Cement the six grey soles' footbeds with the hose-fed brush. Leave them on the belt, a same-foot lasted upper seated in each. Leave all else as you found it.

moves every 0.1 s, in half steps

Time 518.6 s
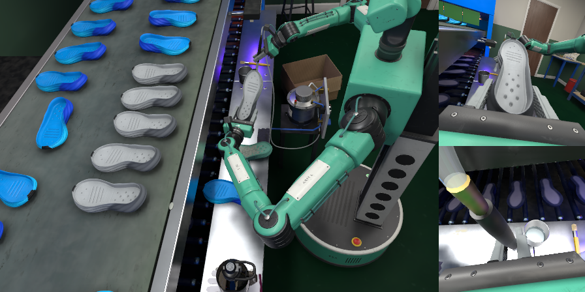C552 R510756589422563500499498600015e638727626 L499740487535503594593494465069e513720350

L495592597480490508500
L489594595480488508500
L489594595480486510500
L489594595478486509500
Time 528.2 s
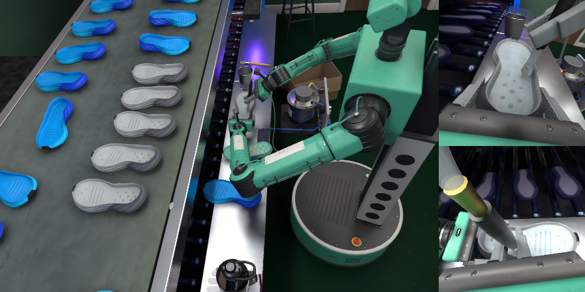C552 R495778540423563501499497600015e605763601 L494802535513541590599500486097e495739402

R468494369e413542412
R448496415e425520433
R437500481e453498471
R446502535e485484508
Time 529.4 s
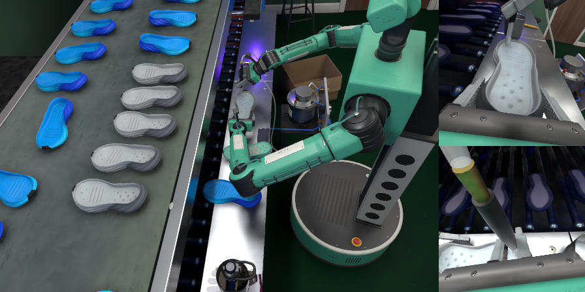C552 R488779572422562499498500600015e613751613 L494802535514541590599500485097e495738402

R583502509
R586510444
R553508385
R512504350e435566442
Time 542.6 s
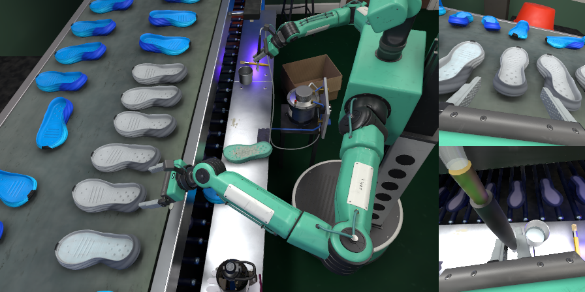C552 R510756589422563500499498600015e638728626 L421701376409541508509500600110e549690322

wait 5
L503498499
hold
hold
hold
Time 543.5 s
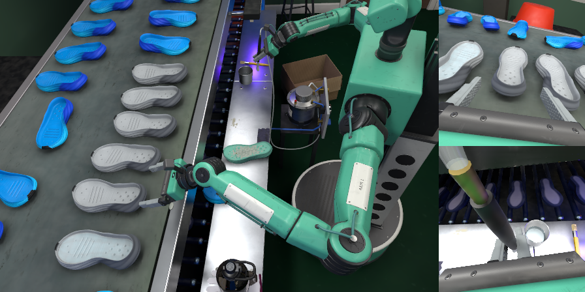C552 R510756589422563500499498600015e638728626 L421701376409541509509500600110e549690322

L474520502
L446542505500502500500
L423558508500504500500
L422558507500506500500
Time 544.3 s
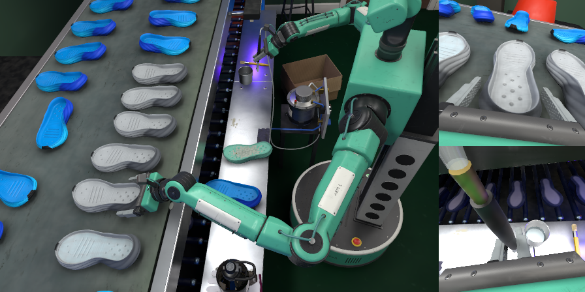C552 R510756589422563500499498600015e638728626 L398719378410541512513500599110e531709332

L491504501500500500460e489510509
L497502501500500500465e494504504
L500500500e494504504
hold
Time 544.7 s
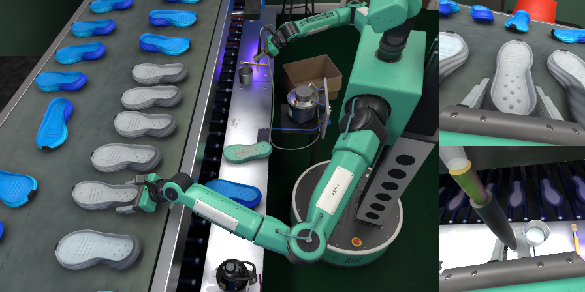C552 R510756589422563500499498600015e638729626 L396719379409541512513500599078e530710333

hold
hold
hold
hold
L513478500500502500494
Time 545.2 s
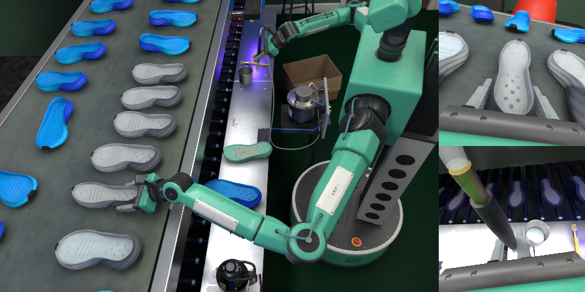C552 R510756589422563500499498600015e638728626 L396719379409541512513500599071e530710333

L527456501502504501500
L542426506504512501500
L554412514504522501500
L564400522506532500500
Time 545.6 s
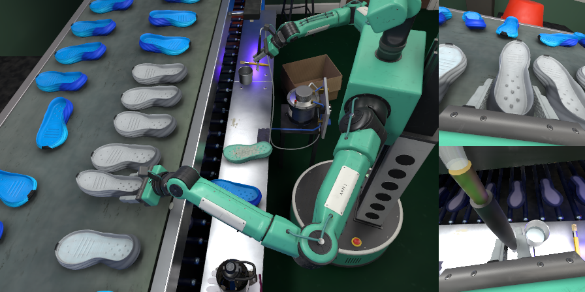C552 R510756589422563500499498600015e638728626 L405705380412541523524498597069e535704329

L568394529508540501500
L573388533510548501500
L576386536512550502500
L580392539512550502500
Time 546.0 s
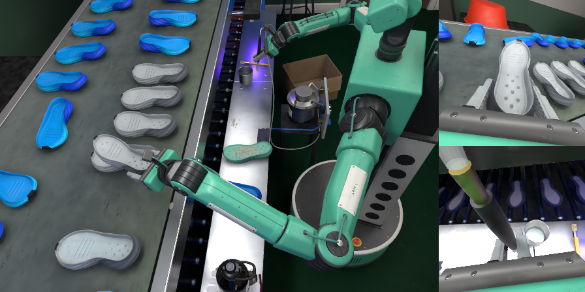C552 R510756589422563500499498600015e638728626 L420683387425538554555491583070e541697325

L580406546511550504500
L579436554511548504500
L578470562513544504500
L576510574513538504500
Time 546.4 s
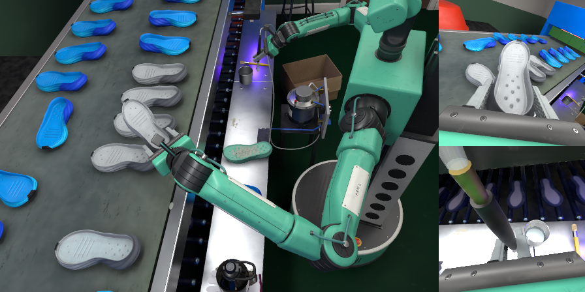C552 R510756589422563500499498600015e638728626 L435672399446530578579486560070e543696325

L576542582515534505500
L574562588515532505500
L573572590515530505500
L573578590515530505500
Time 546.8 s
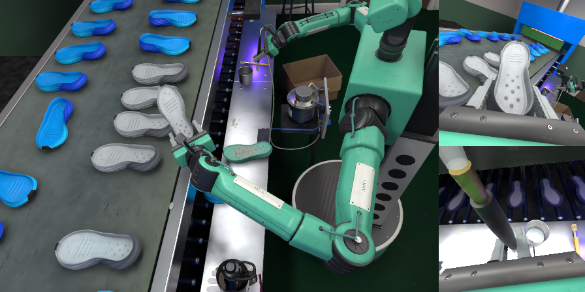C552 R510756589422563500499498600015e638728626 L449683415461521590589484542069e550690322

L573578590515530505500
L574576588515530505500
L576576589515530505500
L576576589515530505500
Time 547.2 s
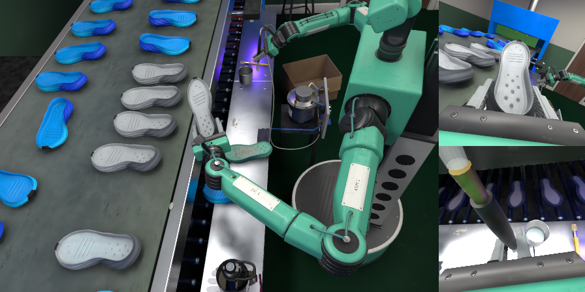C552 R510756589422563500499498600015e638728626 L465701436483508598597484518069e548693322

L575574586515530507500
L575574586515530507500
L575574586515528507500
L573574585513528506500
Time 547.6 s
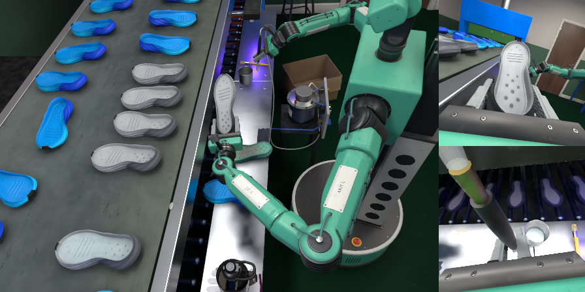C552 R510756589422563500499498600015e638728626 L479715452502498600599488498069e538703327

L569576584511526506500
L557578587507522504500e440576552
L545580591501516504500e440572558
L531580597492510506500
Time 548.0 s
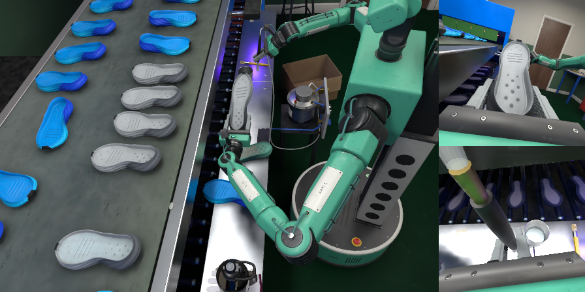C552 R510756589422563500499498600015e638728626 L492734473519494598598492480069e527718337

L519584599485504508500
L511584601483500507500
L504586602478496508500
L502586602477494507500e436520584
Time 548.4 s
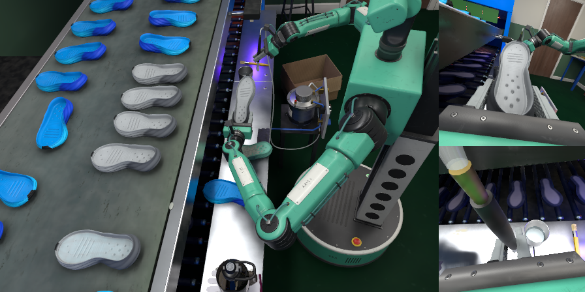C552 R510756589422563500499498600015e638728626 L494752494519509598598494481069e515730352

L500586601477494507500e435512592
L500586601478494508500e437508599
L500588601478494508500e438500608
L498588601478496508500
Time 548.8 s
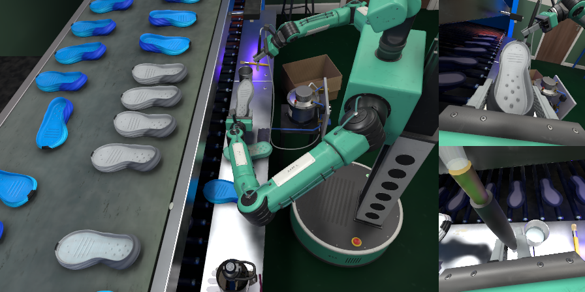C552 R510756589422563500499498600015e638728626 L494771516515525596599497485069e501731372

L499586597478496508500
L499584586479496506500
L500580570484494505500
L501574549488496504500
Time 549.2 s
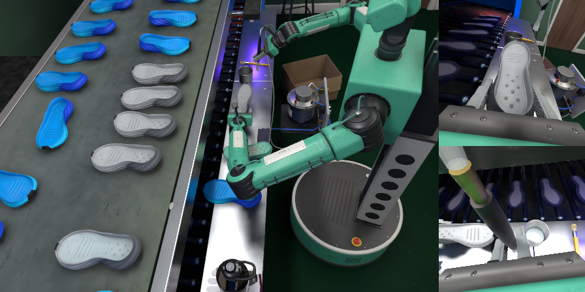C552 R510756589422563500499498600015e638728626 L494789533511538592599499488069e493731395

L500568532493498502500
L497556514
L499548502500498500523
L501530496
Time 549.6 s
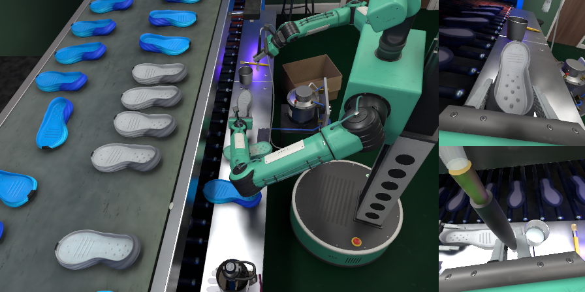C552 R510756589422563500499498600015e638728626 L494801536511541591599500489080e495738402

L501516496
L501504498500500500500
hold
hold
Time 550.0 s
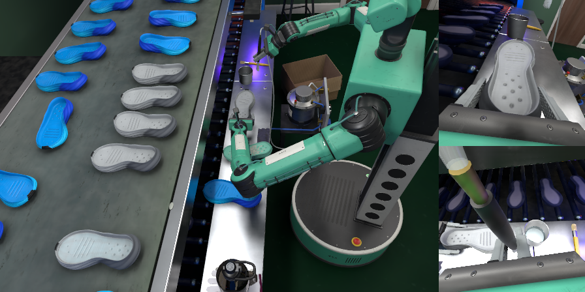C552 R510756589422563500499498600015e639728626 L494802536511541591599500488093e496741402

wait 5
L499498496
hold
L499498496
hold
hold
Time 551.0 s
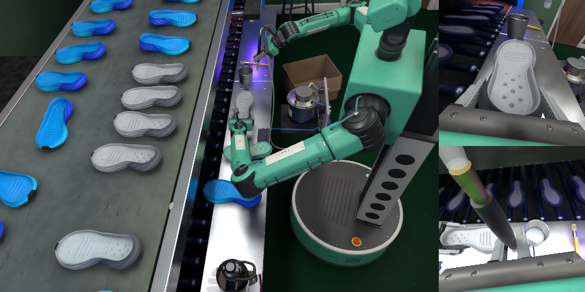C552 R510756589422563500499498600015e638728626 L493802536511541591599499489093e496741402

R480512466
R457526433
R438538408
R435542398e396578457
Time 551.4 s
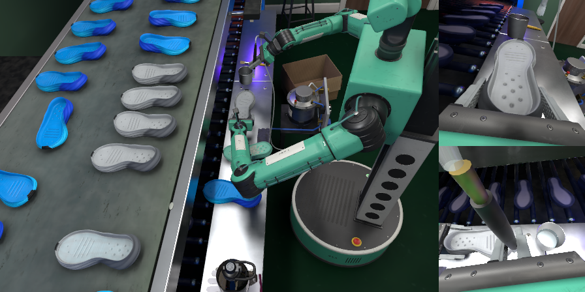C552 R502761578423563500499498600015e627739622 L493803536511541591599499489093e496741402

R441548394e403576449
R452552397e416572442
R465554408e437564443
R476550420e454552449
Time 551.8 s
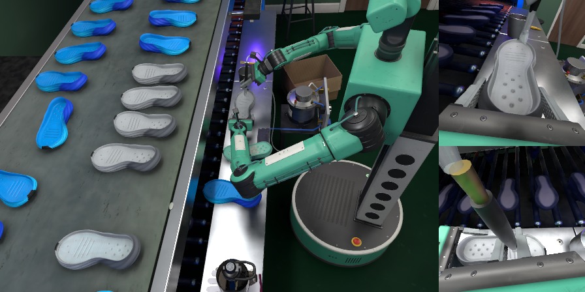C552 R492772557422563500499498600015e609754610 L493803536511541591599499488093e496740402

R487542443e473538461
R496532463e485528474
R500520481e494514487
hold
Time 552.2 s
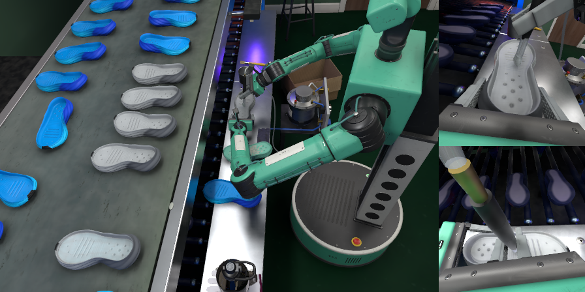C552 R490779549422563501499498600015e605760604 L493803536511541591599499489093e496741402

hold
hold
hold
hold
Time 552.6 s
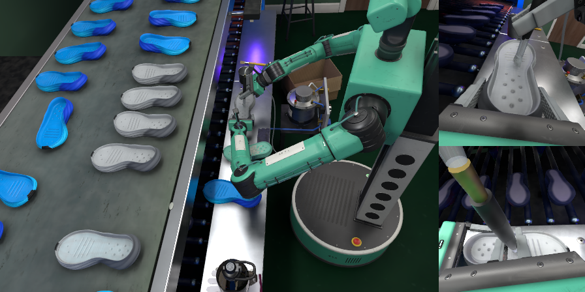C552 R490779548422563501499497600015e605759604 L493803536511541591599499489093e496741402

hold
R509506556499500504500
R518510609498500506500
R540506634501500504500
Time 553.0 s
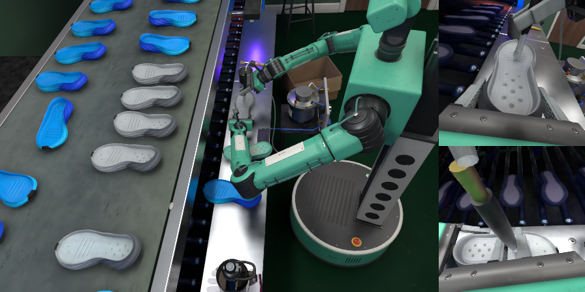C552 R491779558421561499499499600015e613756609 L493802536511540591599499489093e496741402

R557502612e587442555
R553500556e561460533
R540502494e523494506
R518504422e477536475
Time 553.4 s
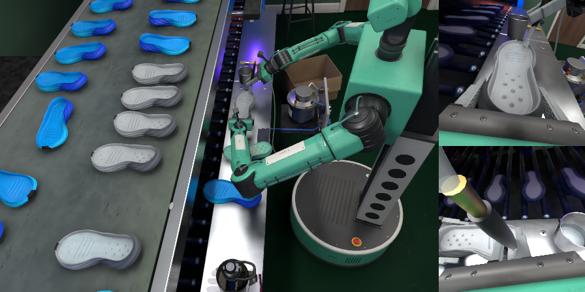C552 R499779572420560500499498600015e626749616 L493802536511541591599500489093e496740402

R496504368e434568446
R458496349e393578422
R434494351e376568410
R458494355e397558411
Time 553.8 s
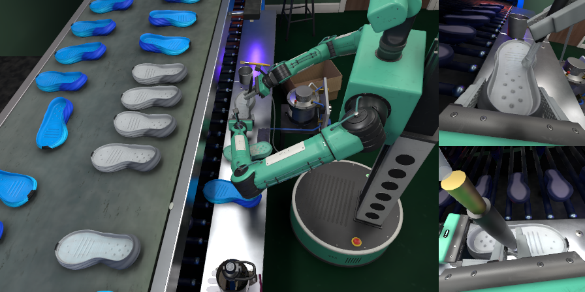C552 R496779547420561501499497600015e607763602 L493803536510541591599500489093e496741402

R494494361e427550416
R489496393e441534432
R460498436e441514449
R441500495e458492482
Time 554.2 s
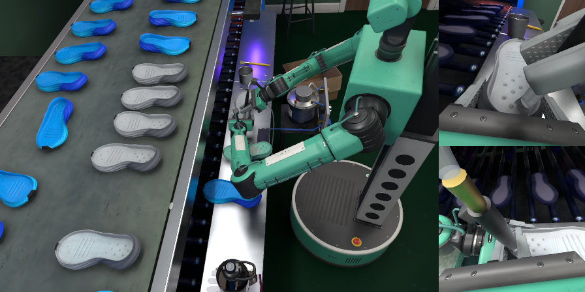C552 R489778522421561501499497600015e593770588 L493803536511541591599500489093e496741402

R445502545e487480515
R481504601e534470556
R514508640e573460585
R513514663e578452589
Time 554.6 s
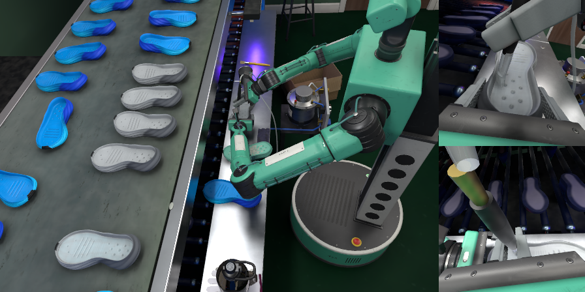C552 R483778539420560499499499600015e598764597 L493802536511540591599500488093e496741402

R498514664e565446577
R520512654e575444572
R560506636e599444569
R592500584e604454554
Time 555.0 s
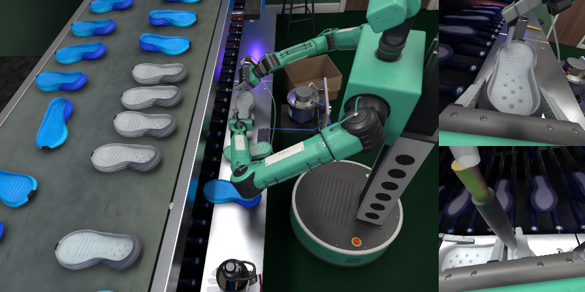C552 R487780569420560499498499600015e615753612 L493802536511540591599499489093e496741402

R599498525e587470531
R574504455e540506501
R536508405e488542473
R484504370e428568444
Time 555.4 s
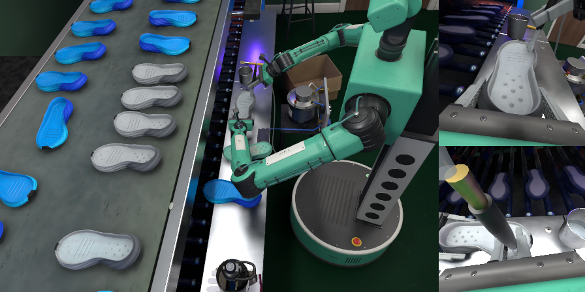C552 R501780567420560500499498600015e624753614 L493802536511541591599500489093e496741402

R446494358e389572423
R433494349e375568407
R444494353e389556404
R488496380e434542425
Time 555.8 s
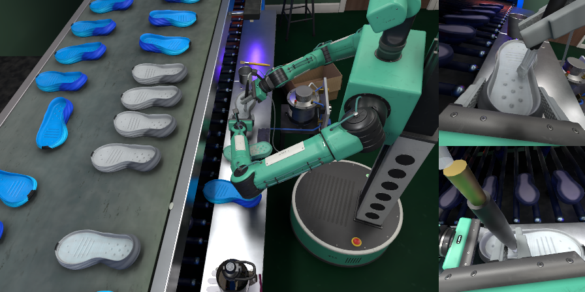C552 R491779539421561501499497600015e601766596 L493803536511541591599499488094e496741402

R522498410e472532451
R501498441e470518463
R457500465e453504465
R436500508e461488489
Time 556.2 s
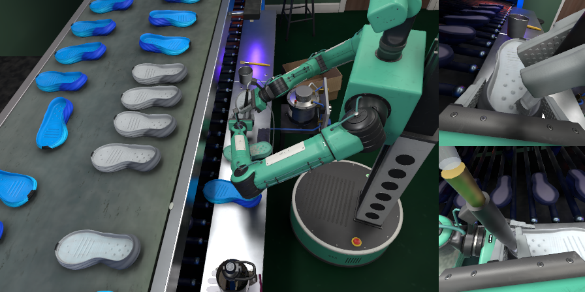C552 R488778522421561501499498600015e593770587 L493802536511541591599500488093e496741402

R451504553e493478521
R490506606499500502500e543470561
R523508645e580460588
R514514665e578452587
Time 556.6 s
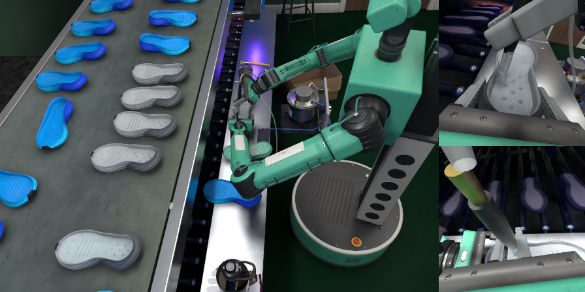C552 R483778540420560499499500600015e599764597 L493802536511540591599500488093e496741402

R494514663e560446573
R517510649e570444568
R559506627e592446565
R573500573
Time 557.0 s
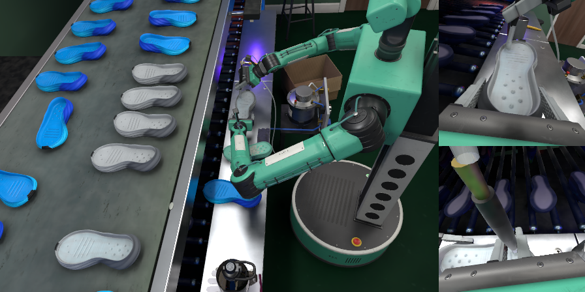C552 R487780569420560499499500600015e615753612 L493802536511540591599499488093e496741402

R556500515
R520506448
R489508395
R472502356
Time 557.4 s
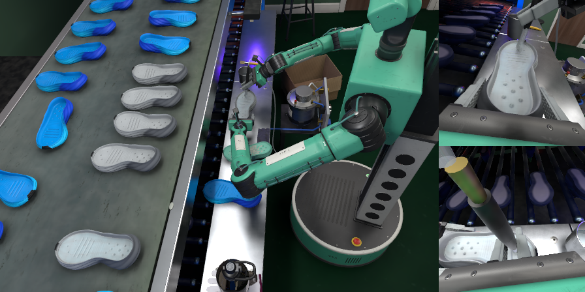C552 R492780563420560501499497600015e616756610 L493802536511541591599500489094e496741402

R476494338e408564421
R507496336e427558421
R530496348e451554425 L502496501499500502497
R513498378e450542428 L502496501499500502506
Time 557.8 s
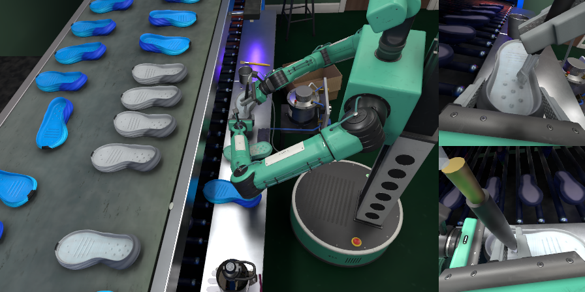C552 R491778536420560502500496600015e601768594 L493803536511540591599499489096e496741402

R474498415e441522438
R442500470e448500466
R438504521e472486497
R476506572e519478538
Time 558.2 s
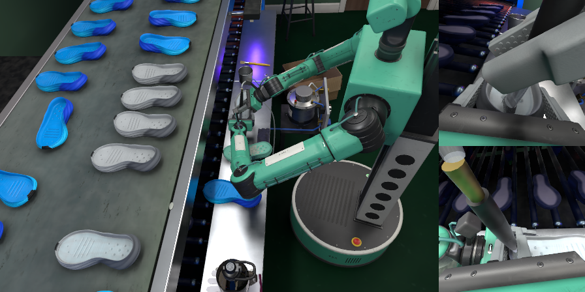C552 R483778524421561500499499600015e591769587 L493803536511541591599500488097e496741402

R515510606e559474568
R515512638e568462580 L503496499499500502504
R494514656e559450577
R502514665e566442575
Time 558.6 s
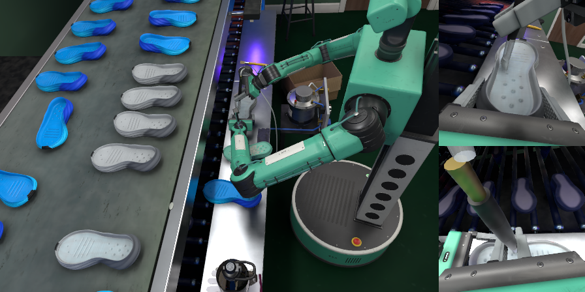C552 R483779549420560499499500600015e603762601 L494803536511541591599499488097e495740402

R529512658e583442572
R571504621e599448565
R595496568e600456548
R590502501e571484522 L501498498
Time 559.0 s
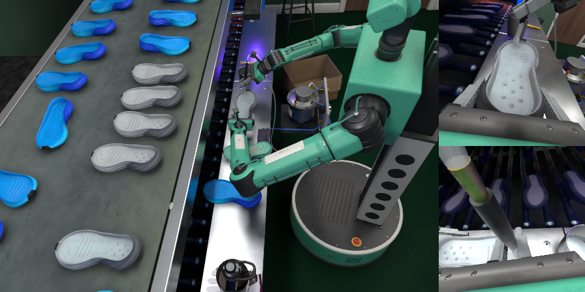C552 R494779573420559499499499600015e622751615 L494802536511542590599500488097e495739402

R563508443e526516492
R513508391e461552459
R470502357e409572432
R446496341e382576412
